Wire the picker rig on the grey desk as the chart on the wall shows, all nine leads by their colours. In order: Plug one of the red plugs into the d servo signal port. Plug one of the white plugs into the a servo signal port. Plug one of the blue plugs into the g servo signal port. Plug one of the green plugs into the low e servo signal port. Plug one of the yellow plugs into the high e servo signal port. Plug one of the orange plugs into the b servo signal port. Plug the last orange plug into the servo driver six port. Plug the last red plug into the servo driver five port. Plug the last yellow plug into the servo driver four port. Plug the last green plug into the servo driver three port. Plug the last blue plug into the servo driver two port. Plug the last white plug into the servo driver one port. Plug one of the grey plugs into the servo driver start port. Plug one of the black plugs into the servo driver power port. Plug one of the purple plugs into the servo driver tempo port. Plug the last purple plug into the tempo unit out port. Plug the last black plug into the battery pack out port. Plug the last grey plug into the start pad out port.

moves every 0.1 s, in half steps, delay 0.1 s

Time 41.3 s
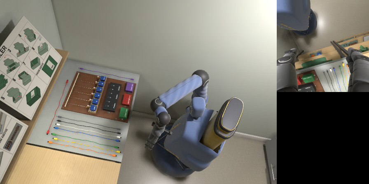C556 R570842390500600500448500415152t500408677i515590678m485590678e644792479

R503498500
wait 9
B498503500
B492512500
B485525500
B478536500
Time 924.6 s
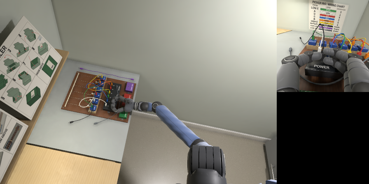C556 R493872465403519516514493599003t500486660i515510661m485512662e637824363

R497498500497500497500
R497498500
R499498499
R500500497
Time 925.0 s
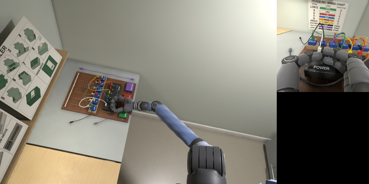C556 R492873466403521515514494599003t500486660i515510661m485512662e637824364

R500500497
R500500497
R500502497
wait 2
R503500497
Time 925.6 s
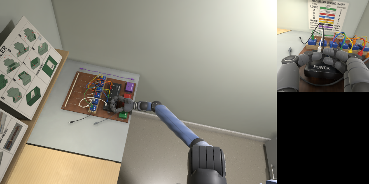C556 R492873466403521515514494599003t500486659i515510661m485512662e636824364

R503498497
hold
R503498497
R504498496
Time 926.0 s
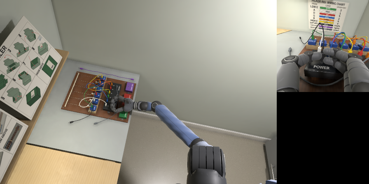C556 R492873466403521515514494599003t500486659i515510661m485512662e637824364

hold
R503500497
hold
R503502497
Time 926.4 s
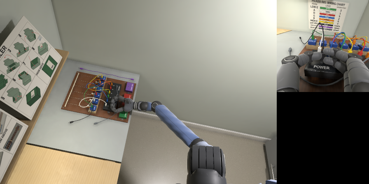C556 R492873466403521515514494599003t500486660i515510661m485512662e637824364

hold
hold
R503502497500500503500t500513492i500490494m500487493
R506502497499500504500
R506502497499500507500m500488493
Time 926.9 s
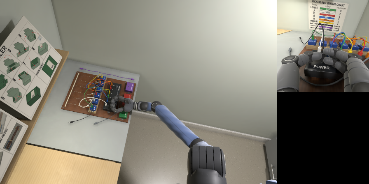C556 R492873466403519515514495599003t500486660i515510660m485513662e636824364

R506502497499500507500i500491495
R506504497t500512493
R507504498500500503500
hold
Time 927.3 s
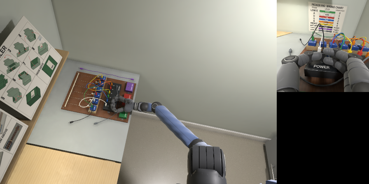C556 R493873466402516515514496599003t500486660i515510661m485513662e635825363

R506504497
R506504497
R507506498
hold
hold
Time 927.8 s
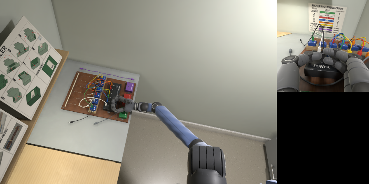C556 R493873466402515515514495599003t500486660i515510661m485512662e635825363

R503502497500500497500t500514491i500490494m500487492
R503500497500500494500i500489494m500486492
R500496497500500492500t500515491
R499494499500500492500
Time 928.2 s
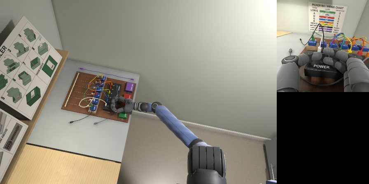C556 R493873466403517515514495599003t500486660i515510660m485512662e636824364

R499494501498500493500
R499496501500500494500
hold
hold
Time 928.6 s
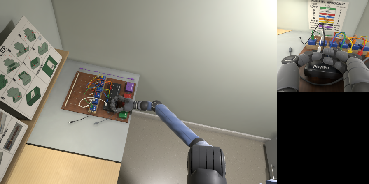C556 R492873466404522515514495599003t500486660i515510661m485512662e637823365

R501498499
hold
R500498497
R501498496
R500498494
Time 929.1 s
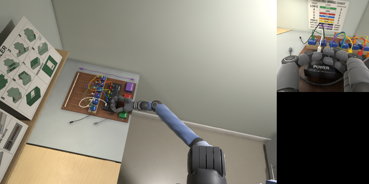C556 R492873466404522515514495599003t500486660i515510661m485512662e637823365

R500498494
R500498494
R501498493
hold
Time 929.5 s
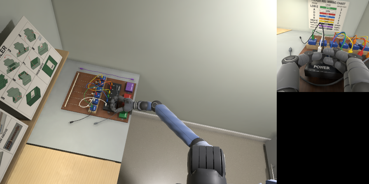C556 R492873465404522515514495599003t500486660i515510661m485513662e637824364

R501498493
hold
hold
R500498494
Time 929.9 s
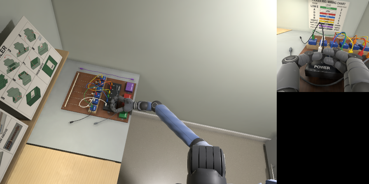C556 R492873465404522515514495599003t500486660i515510661m485513662e637824364

R500498497
hold
R499498499
R497498497
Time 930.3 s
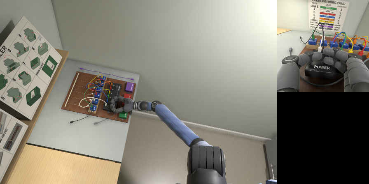C556 R492873465404522515514495599003t500486660i515510661m485513662e637824364

R497498497
R497498497
R496498499
hold
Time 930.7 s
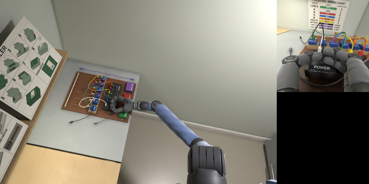C556 R492873465404522515514495599003t500486660i515510661m485513662e636824365

R497498497500500503500
hold
hold
R499498499500502503500t500516489i500487492m500483491
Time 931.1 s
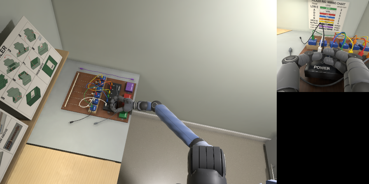C556 R492873465403521515514495599003t500486660i515510661m485513662e636824364

R501498499499502507500t500518488i500485491m500482490
R503496497500500508500t500518487i500485490m500482489
R503496497502500510500
R504496498502500510500
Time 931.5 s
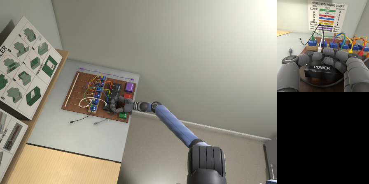C556 R492873465403516515515495599003t500486659i515510661m485513662e635825363

R504498498500500508500
hold
hold
hold
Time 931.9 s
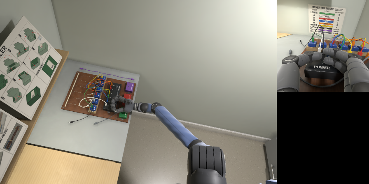C556 R492873465402513515515496599003t500486659i515510661m485513662e634825363

R501500499
hold
R501502499
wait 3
R501500499
R501498499
hold
R504496498
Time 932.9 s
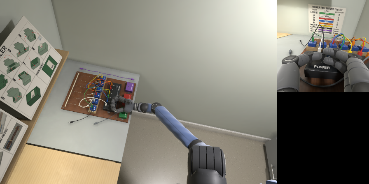C556 R492873465402513515515496599003t500486659i515510661m485513662e634825363

R501494496
R501496496
R501500496
R501502499
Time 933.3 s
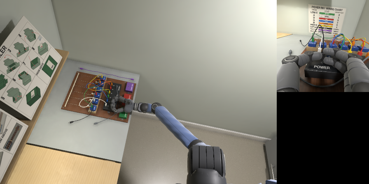C556 R492873465402513515515496599003t500486659i515510661m485513662e634825362

R503502497
R501502496
R501500496
R498498496
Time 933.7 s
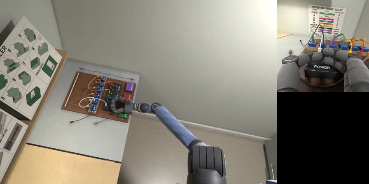C556 R492873465402513515515496599003t500486659i515510661m485513662e634825363

R499498499
hold
R499494499
R499496499
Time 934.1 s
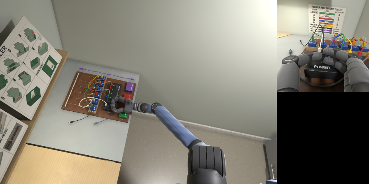C556 R492873465402513515515496599003t500486659i515510661m485513662e634825363

R499500501
hold
R499502499
hold
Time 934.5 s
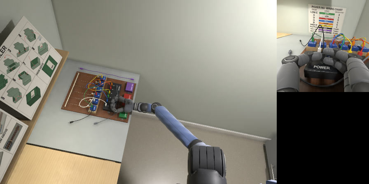C556 R492873466402513515515496599003t500486659i515510661m485513661e634825363

R500498503
R501496501
R501498501
R503496500
R504494498
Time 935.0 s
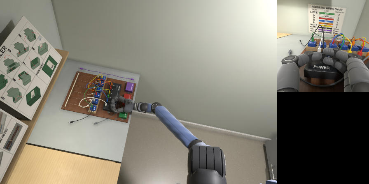C556 R492873466402513515515496599003t500486659i515510661m485512661e634825363

R501498499
hold
R501502499
hold
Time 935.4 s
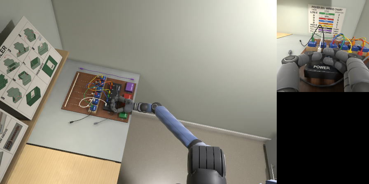C556 R492873466402513515515496599003t500486659i515510661m485512661e634825363

R501502499
R503502500
R506500497
R505498494
hold
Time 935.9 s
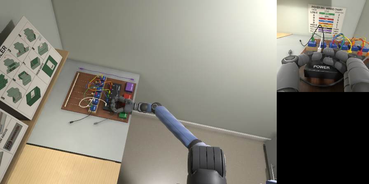C556 R493873466402513515515496599003t500486659i515510660m485513661e634825363

R504496496
hold
R501498496
R501500496
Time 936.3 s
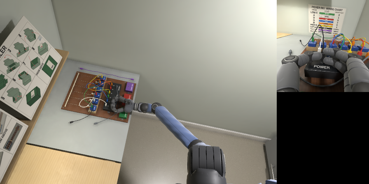C556 R493873465402512515515496599003t500486659i515510660m485513661e634825362

R503502497
R503504497
hold
R503502494
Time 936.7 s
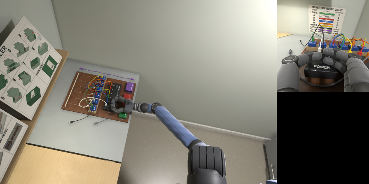C556 R492873465402512515515496599003t500486659i515510660m485513661e634825363

R501500493
R500500492
R500498492
R500496494
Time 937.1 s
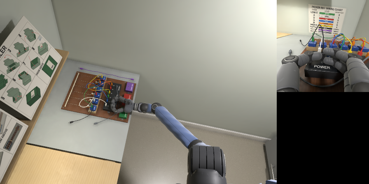C556 R492873465402513515515496599003t500486659i515510660m485513661e635826362

hold
R500500497
R500502497
hold
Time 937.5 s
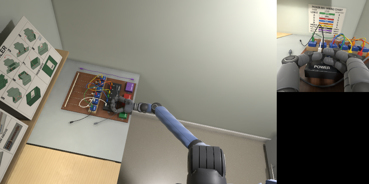C556 R492873465402513515515496599003t500486659i515510661m485513661e634825362

R500504497
R498502496
R496500496
hold
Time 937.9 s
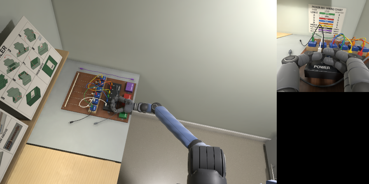C556 R492873465402513515515496599003t500486659i515510660m485513661e634825363

R496498499
R497496497
R500498497
R500500497
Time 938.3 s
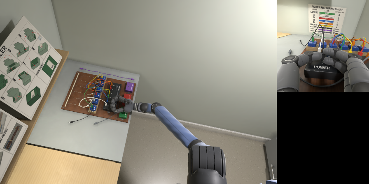C556 R492873465402513515515496599003t500486659i515510661m485513661e634825363

R500502497
hold
R499502499
R499500501
hold
R499498501
